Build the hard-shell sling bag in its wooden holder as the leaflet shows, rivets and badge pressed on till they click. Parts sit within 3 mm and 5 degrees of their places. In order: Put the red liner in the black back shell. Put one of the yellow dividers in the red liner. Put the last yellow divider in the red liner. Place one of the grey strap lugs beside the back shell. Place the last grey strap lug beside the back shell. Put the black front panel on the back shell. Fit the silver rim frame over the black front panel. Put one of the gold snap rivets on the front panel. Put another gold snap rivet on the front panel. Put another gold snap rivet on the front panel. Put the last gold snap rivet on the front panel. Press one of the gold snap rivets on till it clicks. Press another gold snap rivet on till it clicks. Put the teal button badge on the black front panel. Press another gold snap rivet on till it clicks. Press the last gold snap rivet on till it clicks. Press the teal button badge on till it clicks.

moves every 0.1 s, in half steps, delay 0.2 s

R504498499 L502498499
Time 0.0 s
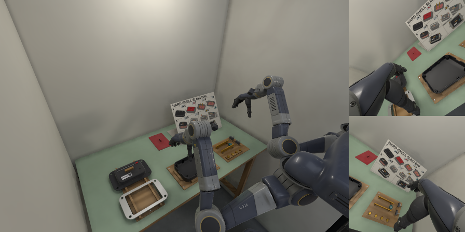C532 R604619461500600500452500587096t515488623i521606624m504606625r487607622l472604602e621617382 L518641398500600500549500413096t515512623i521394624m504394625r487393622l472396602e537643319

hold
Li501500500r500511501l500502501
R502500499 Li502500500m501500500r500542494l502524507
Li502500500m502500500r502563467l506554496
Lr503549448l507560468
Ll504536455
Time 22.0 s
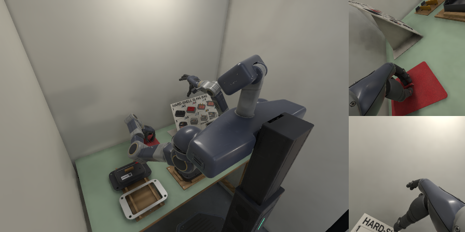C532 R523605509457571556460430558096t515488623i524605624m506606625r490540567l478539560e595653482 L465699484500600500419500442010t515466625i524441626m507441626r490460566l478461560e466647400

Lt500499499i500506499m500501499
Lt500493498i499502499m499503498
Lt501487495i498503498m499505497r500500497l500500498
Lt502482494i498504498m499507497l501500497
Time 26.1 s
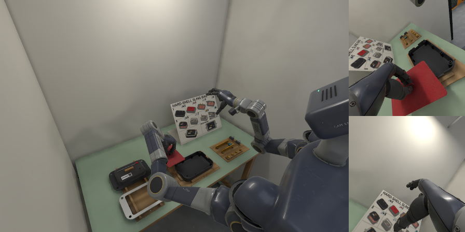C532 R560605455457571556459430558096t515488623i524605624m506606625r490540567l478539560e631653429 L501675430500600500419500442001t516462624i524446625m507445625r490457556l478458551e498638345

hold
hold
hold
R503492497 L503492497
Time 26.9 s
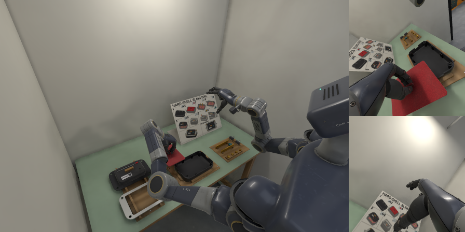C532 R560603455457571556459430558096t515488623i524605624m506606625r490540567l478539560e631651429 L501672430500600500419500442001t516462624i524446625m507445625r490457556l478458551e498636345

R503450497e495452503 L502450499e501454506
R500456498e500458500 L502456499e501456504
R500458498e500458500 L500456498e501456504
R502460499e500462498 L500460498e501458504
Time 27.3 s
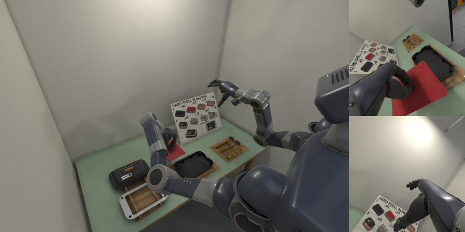C532 R560591455457571556459430558096t515488623i524605624m506606625r490540567l478539560e630639430 L501661430500600500419500442001t516462624i524446625m507445625r490457556l478458551e498624345

R502460499e500464498 L502460499e501460504
R500460498e500464498 L503460497e501460504
R500460498e500462498 L503458497e501458504
R503460497e502462499 L500460498e501458504
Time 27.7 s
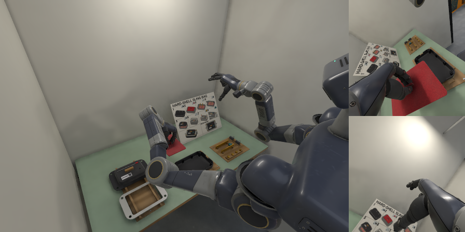C532 R560582455457571556459430558096t515488623i524605624m506606625r490540567l478539560e630630430 L501652430500600500419500442001t516462624i524446625m507445625r490457556l478458551e498616345

R503460497e502462499 L500460498e503458505
R502460499e502462499 L502460499e503458505
R502466499e503466495 L502464499e503460503
R502476499e506478493 L503476497e503470503
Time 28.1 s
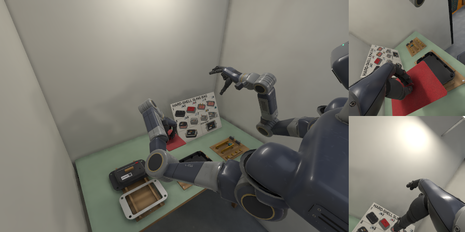C532 R560573455457571556459430558096t515488623i524605624m506606625r490540567l478539560e631621430 L501643430500600500419500442001t516462624i524446625m507445625r490457556l478458551e498607345

Le501484502
hold
hold
hold
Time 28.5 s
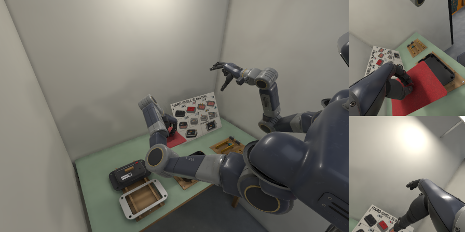C532 R560571455457571556459430558096t515488623i524605624m506606625r490540567l478539560e631618429 L501640430500600500419500442001t516462624i524446625m507445625r490457556l478458551e498603345

hold
R513524499497500497500t500505501i500492501m500495500 L521516497500476500500
R524556504491500494500t500512501i500485501m500488500 L540538495500450500500
R533584508486500489500t500512501i500486500m500488500 L553550492500436500500
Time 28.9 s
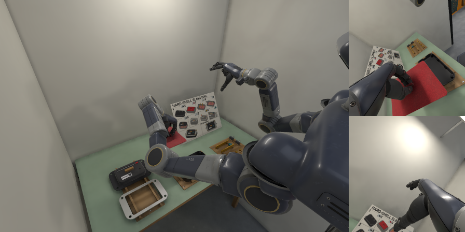C532 R561573456458572555459431559096t515489623i524603625m506605625r490540567l478539560e632620428 L503642430500600500423500436001t516462624i524446625m507445625r490457556l478458551e498605343

R540604512483500486500t500513500i500489500m500488500 L560552492500430500500
R546616515481500485500t500512500i500488500m500488500e556566439 L562554492500428500500
R546618515479502485500t500512500i500488500m500488500e553562434 L561556494500428500500
R546618515479502485500t500512500i500488500m500488500e542554426 L561556494502428500500
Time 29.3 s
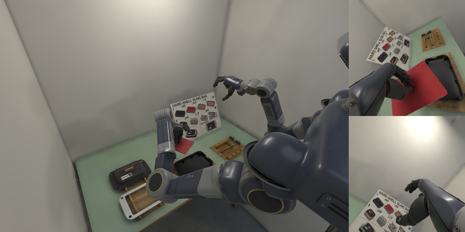C532 R568592457464580547454441566070t515504624i524587625m506590625r490540567l478539560e639630420 L513652429500600499458499409001t516462624i524446625m507445625r490457556l478458551e500618333

R544620515479500485500t500511500i500488500m500488500e535548422 L561554494502428500500
R544620515481500485500t500510500i500488500m500488500e527542422 L559554494500428500500
R544618515481500485500t500509500m500488500 L557556495500426500500
R546618515481502483500t500510500i500494500m500493500 L555558495500426500500
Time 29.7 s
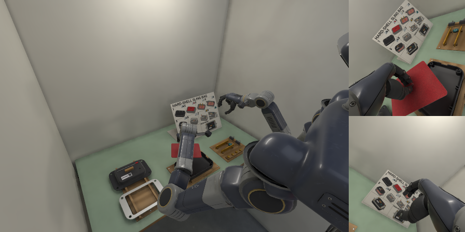C532 R579622461475591532448459575036t515520624i524568626m506572625r490540567l478539560e651645399 L528666427500600500518500402001t516462624i524446625m507445625r490457556l478458551e512633328

R546620515481502483500t500508500m500494500 L551558494500432502500
R544620515481500485500t500504500 L534554494500454502500
R544620515479500485500t500501499i500498499m500498499 L517546496500480502500
R544618515479502485500t500506498i499497499m500496498r500501498l501500499 L505530497500494500500
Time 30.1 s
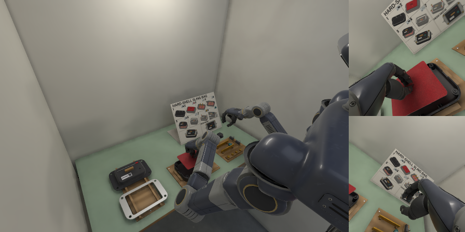C532 R589649464486597518444477580019t515530625i524562626m506563626r490540567l478539560e652650385 L538679427500600500560500420001t516462624i524446625m507445625r490457556l478458551e524640332

R542618512481502485500t500501500i500501500m500499500r500500499l501500500 L500516498e498498501
R536616511485500486500 L499506498
R531608509488500489500r500500501
R519582505493500494500m500501500
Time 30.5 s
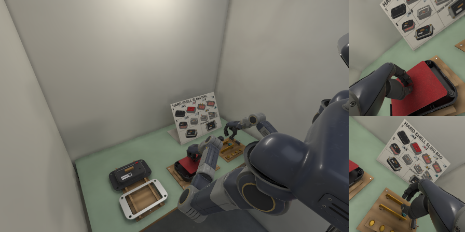C532 R599676467497600503443496582016t515532624i524562625m506562625r490540566l479539559e651651380 L539683427500600500562500422001t516462624i524446625m507445625r490457556l478458551e525640332

R508554500
R502528499
R500512498
R499504498
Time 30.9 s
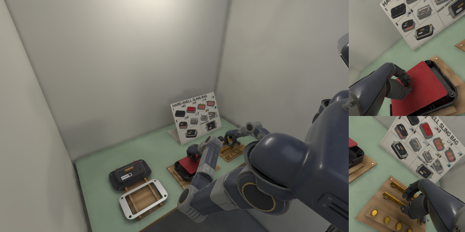C532 R602689467500600500443500582017t515531624i524563625m506562625r490540566l479539560e651651378 L539684427500600500562500422001t516462624i524446625m507445625r490457556l478458551e525640332

hold
hold
R500498498
Li498506498
hold
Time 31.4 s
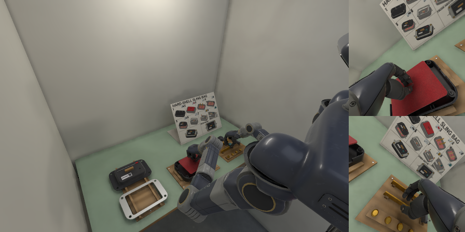C532 R601691467500600500443500582017t515531624i524563625m506562625r490540566l479539560e650651377 L539683426500600500562500422001t516462624i524446625m507445625r490457556l478458551e525640332

L499498498
R501496496
hold
hold
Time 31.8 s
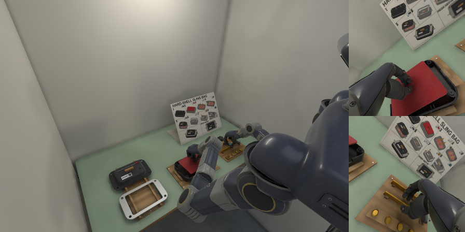C532 R601690467500600500443500582017t515531624i524563625m506562625r490540566l479539560e650651377 L539683426500600500562500422001t516462624i524445625m507445625r490457556l478458551e525640332

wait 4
R500508502e508498508 L499500498491508494500
R497518503 L499502498484514488500
R500522502500502500500 L499500498488510491500
R498522500 L500500498495504497500
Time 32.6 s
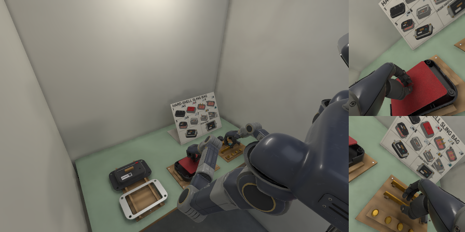C532 R601691467500600500443500582017t515531624i524563625m506562625r490540566l479539560e651651378 L539684426502600497560497420001t516462624i524445625m507445625r490457556l478458551e524640333

R499514498 L500502498493500494500
R499506498 L500506500488500491500
R500502498 L498512500489500493500
L498516500
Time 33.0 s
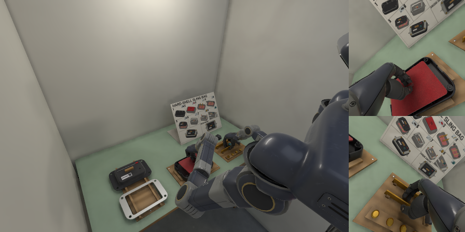C532 R601696468500600500444500583017t515531624i524563625m506562625r490540566l479539560e651651378 L539684426507599490556487418001t516462624i524445625m507445625r490457556l478458551e523638335

L497514503
L495510505
L495510503
L498514501
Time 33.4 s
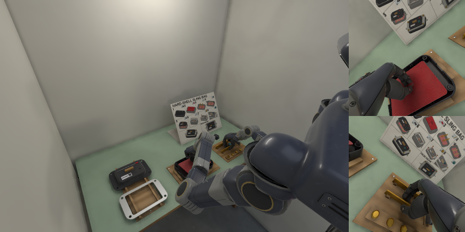C532 R601696468500600500444500583017t515531624i524563625m506562625r490540566l479539560e651651378 L538688427510598485556482419001t516462624i524445625m507445625r490457556l478458551e523637338

L500518498504500501500
L501518494507500504500
L504518493514500510500
L506516491520500513500
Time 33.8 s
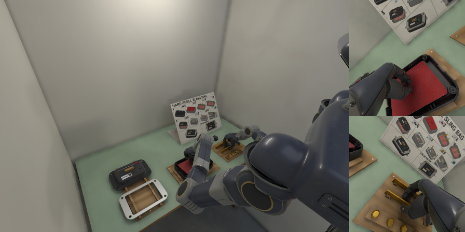C532 R601696468500600500444500583017t515531624i524563625m506562625r490540566l479539560e651651378 L538691427510598486556483419001t516462624i524445625m507445625r490457556l478458551e524637337

L506512491520500513500
L504510493514500511500
L503506495509500506500e501504488
hold
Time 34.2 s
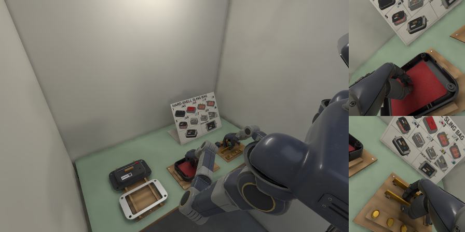C532 R601696468500600500444500583017t515531624i524563625m506562625r490540566l479539560e651651378 L538695427502600498557497418001t516462624i524445625m507445625r490457556l478458551e527642330

hold
hold
Rt500504500i500496500m500496500 Lt500490496i499505498m499506497
Rt500505500 Lt500496499i500502499m500502499
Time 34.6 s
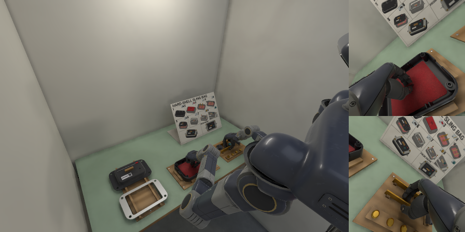C532 R601696468500600500444500583017t515531624i524563625m506562625r490540566l479539560e651651378 L539696426499600502557502418001t516462624i524445625m507445625r490457556l478458551e527642329

Rt500505500i500495500m500495500 L500500498t500501500i500499500m500499500
Rt500504500i500495500m500495500 Lt500502500i500498500m500498500
Rt500504500i500495500m500495500 Lt500503500i500497500m500497500
Rt500504500i500495500m500495500 Lt500504500i500496500m500496500
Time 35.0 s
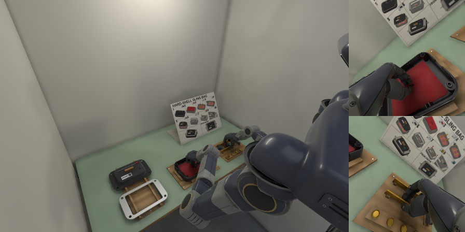C532 R601696468500600500444500583007t515536624i524558625m506558625r490540566l479539560e651651378 L539696426499600502557502418004t515463625i524444625m507444626r490457556l478458551e527642329

Rt500501500i500496500m500497500 Lt500506500i500493500m500492500r500502503l501502502
Rt500507498i499498499m500498499r500500499l500500499 Lr500502506l500501502
R500500498t501514495i498496498m500496497r500500497l500500497 Lr500501504l500502505
Rt502518493i498494497m499494496 Lm499499500r500500502l500501504
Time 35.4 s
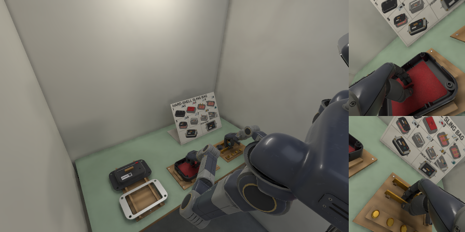C532 R601696468500600500444500583002t515537625i524553626m506554626r490540566l479539560e651651378 L539696426499600502557502418016t515469625i524438625m507438625r490458558l479459552e527642329

R500496498m499493496r500500497l501500497 L500496498r500500502
R500484498i498491497m499491496r500500497 L500484498l500500502
R500468498r500500497l500500498 L499472498r500500502
R499444498r500500497l500500498 L499464498r500500502l501500502
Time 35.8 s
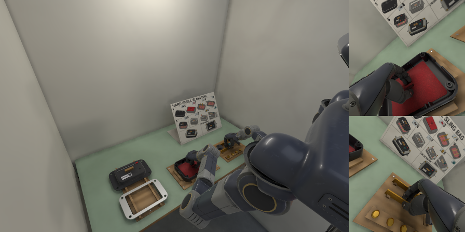C532 R601695468500600500444500583000t515540624i523554625m506554625r490540562l479539556e651651378 L539694426499600502557502418020t515470624i524436625m506435626r490459562l478461557e527642329

R494428492500496500500 L499456496r500500502
R467432474500478498500t502516494i499491496r500501497l500501498 L493432496r500500502
R437450454501458496500 L477416494l500500501
R410474437501442494500 L433436486r500501501e468486488
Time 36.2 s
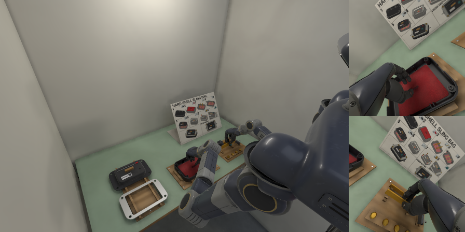C532 R600683467500600501441499581000t515540624i523554626m506553625r491540559l479540554e652651380 L538686426499600502557502418020t515470624i524436625m506435626r490459565l479461559e526642329

R394490427501432494500i498492497r499501499l500501498 L391470476500498500500e465490467
R389498422501428494500 L369490473
R390500420501428494500e490478569 L365496472498498500500
R390500420501428496500r500501499 L365498472
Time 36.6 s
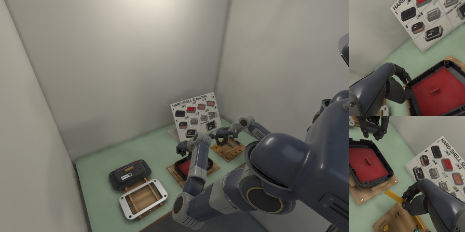C532 R579678454504600502411502546000t515539624i524553625m506553625r490541557l478541552e652649387 L521675423499600502557502418020t515470624i524436625m506435626r490460566l479461560e520640326

R391500423501428496500 L367498472500498500500
R391498423501428496500 L367498472500496500500e463474483
R391498423501428496500 L365498472e457468490
R394500427501430496500 L365498472500498500500e458466496
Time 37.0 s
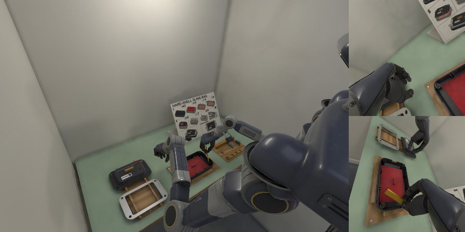C532 R552679435506600507401507486000t515539624i524553625m506553625r490542556l478541551e643641407 L487675417500600501559501419020t515470624i524436625m506435626r490460566l479461560e511636318

R405504434500436498500 L367498472500498500500e460462503
R438516457500460500500 L371498473500496500500e462458512
R474526479500484500500 L384500477
R496522493500496502500 L426512484
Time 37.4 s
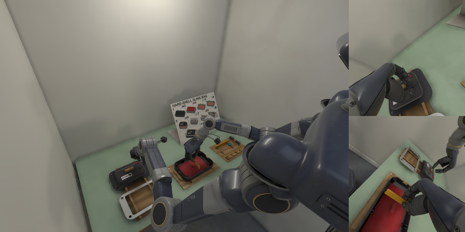C532 R533680422506599510416511447000t515539624i524553625m506553625r490542556l478541551e627632416 L461675412500600500560500420020t515470624i524436625m506435626r490460566l479461560e505630317

R502512499 L467522492
R504506501 L491522496
L500512500
L504506501
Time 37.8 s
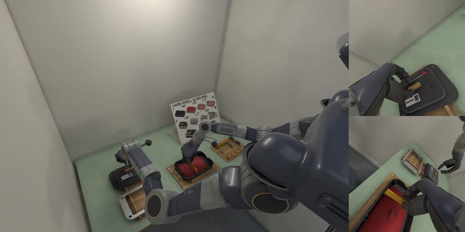C532 R531684421505599510418510444000t515539624i524553625m506553625r490542556l478541551e622631415 L446679409500600500561500420020t515470624i524436625m506435626r490460566l479461560e500624320

hold
hold
hold
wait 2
R504500501 L506498499
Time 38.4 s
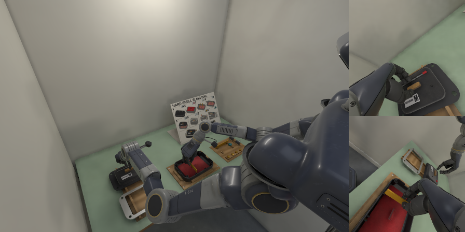C532 R531684421505599510418510444000t515539624i524553625m506553625r490542556l478541551e622631415 L446680410500600500561500421020t515470624i524436625m506435626r490460566l479461560e501624321

hold
R504498499
hold
hold
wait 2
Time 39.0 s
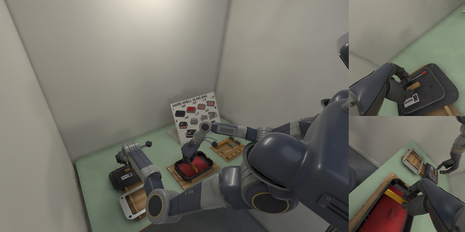C532 R531684421505599510418510444000t515539624i524553625m506553625r490542556l478541551e623631415 L446680410500600500561500421020t515470624i524436625m506435626r490460566l479461560e501625320

hold
R502506500498498500500
R502512500498498501500
R502508499
R503504495
R502504499496500499500
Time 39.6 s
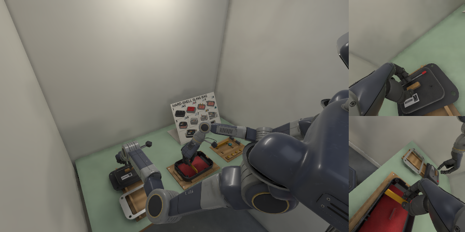C532 R531686421505599509418509443000t515539624i524553625m506553625r490542556l478541551e622631415 L446680410500600500561500421020t515470624i524436625m506435626r490460566l479461560e501625320

R502506500495500497500
R501504502495500497500
R501502502497500497500
hold
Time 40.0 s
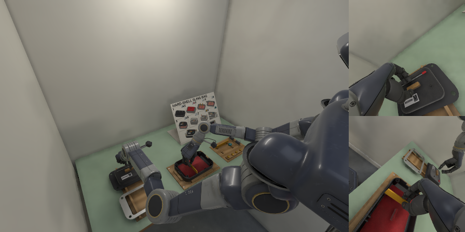C532 R531687421506600506419509443000t515539624i524553625m506553625r490542556l478541551e621631415 L446680410500600500561500421020t515470624i524436625m506435626r490460566l479461560e501625320

hold
hold
R502500499
R500500498
R499500498
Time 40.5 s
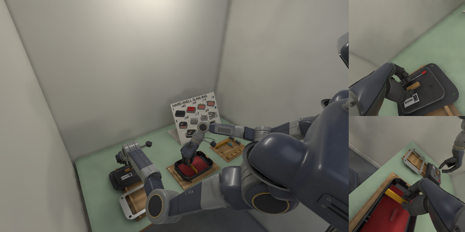C532 R531687421507600505419509443000t515539624i524553625m506553625r490542556l478541551e620630415 L446680410500600500561500421020t515470624i524436625m506435626r490460566l479461560e501625321

R499500496
R497500495500502500500t501516494i498491496r500501499
R499502496
R500500498500496502500
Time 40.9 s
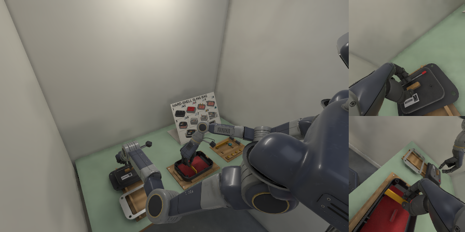C532 R530687421507600505419509443000t515539624i524553625m506553625r490542556l478541551e620630415 L446680410500600500561500421020t515470624i524436625m506435626r490460566l479461560e501625321

R502500499497492505500
R506500501493496511500
R509504504490500514500
R511510505490504514500
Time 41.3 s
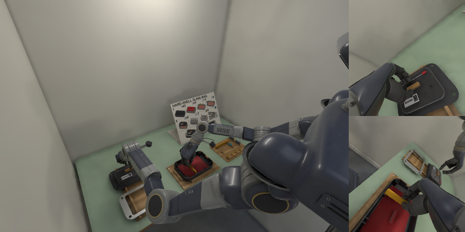C532 R530688421506600504420507441000t515539624i524553625m506553625r490543556l478541551e619630415 L446680410500600500561500421020t515470624i524436625m506435626r490460566l479461560e501625320

R511514505490506514500
R508516502
R504516501
R504512501
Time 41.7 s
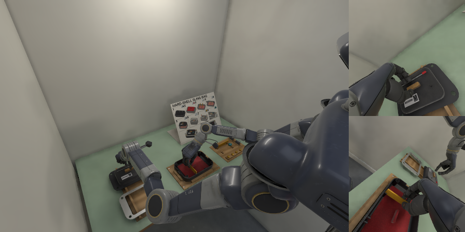C532 R531690421495600497418495442000t515539624i524553625m506553625r490543556l478541551e624634412 L446680410500600500561500421020t515470624i524436625m506435626r490460566l479461560e501625320

R504508499
R502504499
R502502499
hold
